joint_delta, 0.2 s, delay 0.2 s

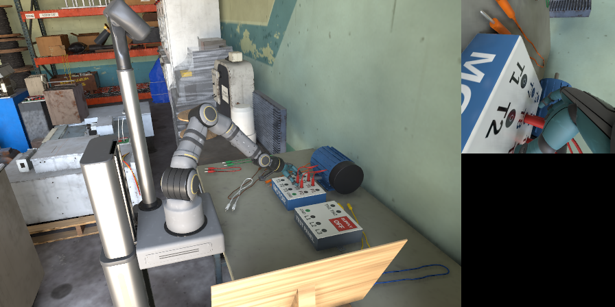R joints -62 47 -37 106 25 -19 -47, 573 206 68, 60 -45 -67, 64 77 5, 48, tips 12 -2 103, 12 81 104, 6 36 60. Torso joints 585. Base. Camera 38 -936 764, 19 89 -41, 97 -23 -6

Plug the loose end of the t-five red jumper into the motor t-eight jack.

R398459426536563542463501t501499500i501500500m499501503 B500500500
